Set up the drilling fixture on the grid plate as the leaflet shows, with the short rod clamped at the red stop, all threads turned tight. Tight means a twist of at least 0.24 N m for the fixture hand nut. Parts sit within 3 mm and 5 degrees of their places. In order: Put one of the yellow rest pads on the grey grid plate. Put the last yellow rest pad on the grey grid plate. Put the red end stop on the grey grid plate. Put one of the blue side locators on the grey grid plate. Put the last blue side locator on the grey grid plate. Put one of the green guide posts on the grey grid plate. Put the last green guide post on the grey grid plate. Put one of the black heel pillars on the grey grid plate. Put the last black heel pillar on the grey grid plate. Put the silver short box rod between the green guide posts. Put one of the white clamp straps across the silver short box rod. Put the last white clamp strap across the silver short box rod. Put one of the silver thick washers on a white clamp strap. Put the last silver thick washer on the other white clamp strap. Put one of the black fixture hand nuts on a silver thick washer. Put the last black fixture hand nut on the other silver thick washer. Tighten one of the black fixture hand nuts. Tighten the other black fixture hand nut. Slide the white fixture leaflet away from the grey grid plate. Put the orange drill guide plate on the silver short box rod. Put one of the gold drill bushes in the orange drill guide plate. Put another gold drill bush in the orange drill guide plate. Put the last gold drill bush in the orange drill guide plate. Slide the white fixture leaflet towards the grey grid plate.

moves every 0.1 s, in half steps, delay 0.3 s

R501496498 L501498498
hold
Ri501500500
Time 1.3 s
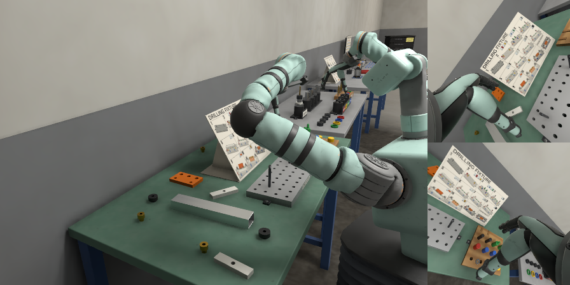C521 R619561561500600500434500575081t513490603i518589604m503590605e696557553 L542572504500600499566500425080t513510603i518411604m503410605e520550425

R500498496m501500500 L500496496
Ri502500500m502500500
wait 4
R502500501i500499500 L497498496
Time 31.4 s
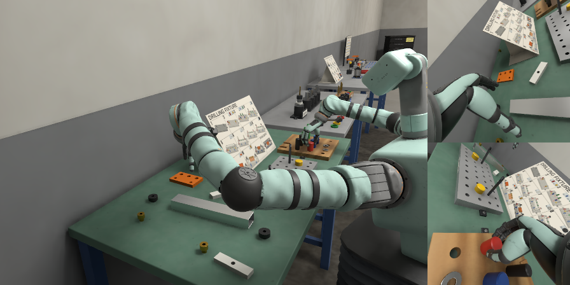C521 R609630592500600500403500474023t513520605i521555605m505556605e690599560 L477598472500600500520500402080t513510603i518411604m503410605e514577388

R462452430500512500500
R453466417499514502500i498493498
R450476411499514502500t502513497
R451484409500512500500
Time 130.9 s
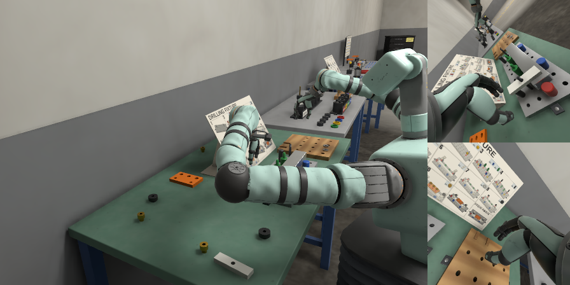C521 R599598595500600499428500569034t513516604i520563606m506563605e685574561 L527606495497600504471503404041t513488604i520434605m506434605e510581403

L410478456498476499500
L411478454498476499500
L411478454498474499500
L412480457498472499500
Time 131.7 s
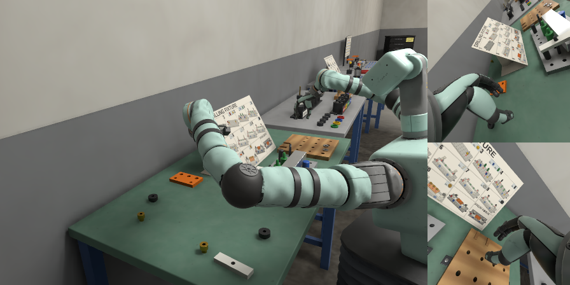C521 R599598595500600500428500569034t513516604i520563606m506563605e685574561 L487597476500600501509501400040t513487605i520434605m506434605e514575388

L484506492
L497500496
hold
hold
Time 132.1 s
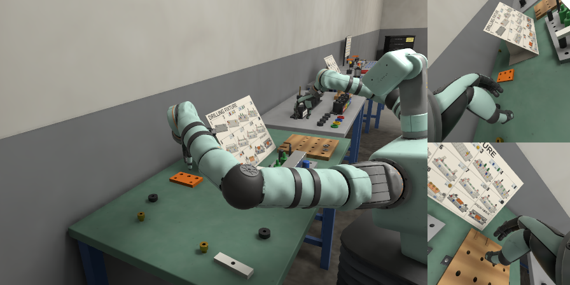C521 R598598595500600500428500569034t513516604i520563606m506563605e685574561 L476598471500600500520500402040t513487605i520434605m506434605e514575387

L503496499
hold
hold
L504496502
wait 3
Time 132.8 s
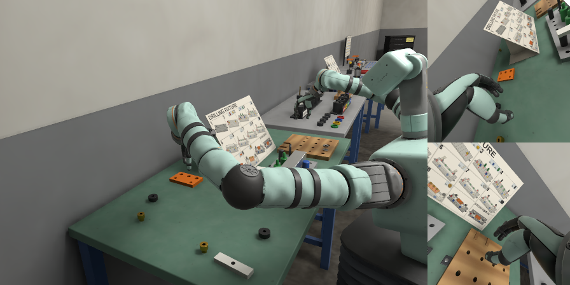C521 R599598595500600500428500569034t513516604i520563606m506563605e685574561 L476598471500600500520500402040t513487605i520434605m506434605e514575387

B499503503
B497512511
B493525521
B489537532
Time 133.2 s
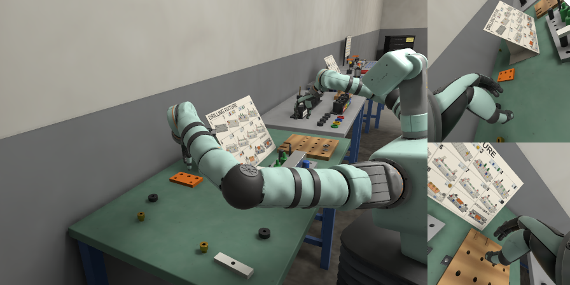C521 R599598595500600500428500569034t513516604i520563606m506563605e685574561 L476598471500600500520500402040t513487605i520434605m506434605e514575387

B485547541
B483554546
B482557549
B482557550
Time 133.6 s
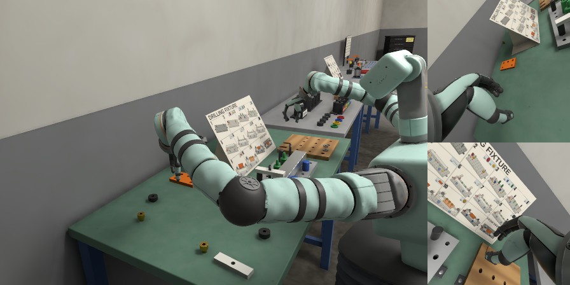C521 R584599584500600499424501565034t513516604i520563606m506563605e671574554 L469598453499600500526500403040t513487605i520434605m506434605e511575370

B483553547
B485547542
B488539534
B492528524
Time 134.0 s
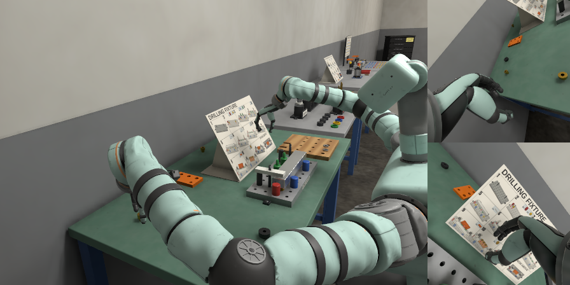C521 R548598549500600500415501553034t513516604i520563606m506563605e640574534 L454598402500600500540500408040t513487605i520434605m506434605e509575328

B496514512
hold
hold
hold
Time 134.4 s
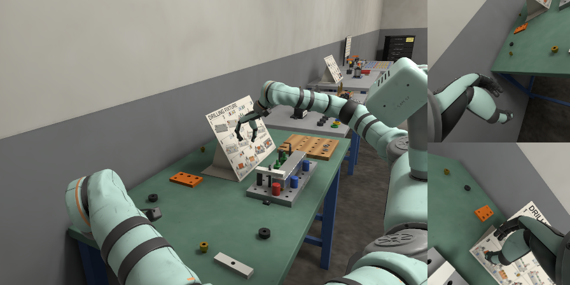C521 R526597521501600500410500543034t513516604i520563606m506563605e620574517 L449599364500600501549501413040t513487605i520434605m506434605e511575299

hold
hold
hold
hold
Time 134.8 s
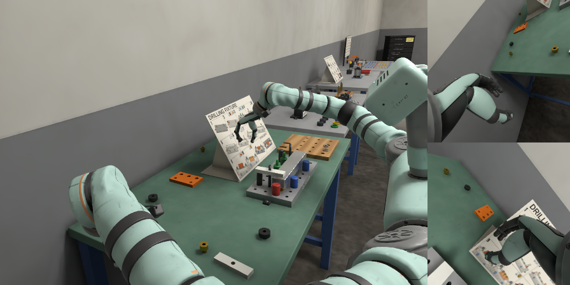C521 R526599523500600499410501543034t513516604i520563606m506563605e619574516 L449598366500600500549500413040t513487605i520434605m506434605e512575298

hold
R498506474500498500500t500497500i500503500m500502500
R494512443500494500500t500492500i500508500m500508500
R491516430500482500500t500492500
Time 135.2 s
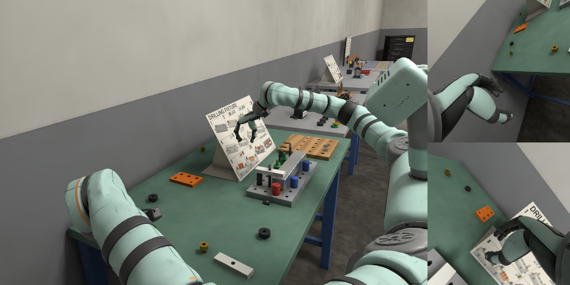C521 R526598521500600500410500543034t513516604i520563606m506563605e619574516 L449598365500600500550500413040t513487605i520434605m506434605e512575298

R490518427500468500500
R490522420500464500500
R489526413497464501500
R488526406497464501500
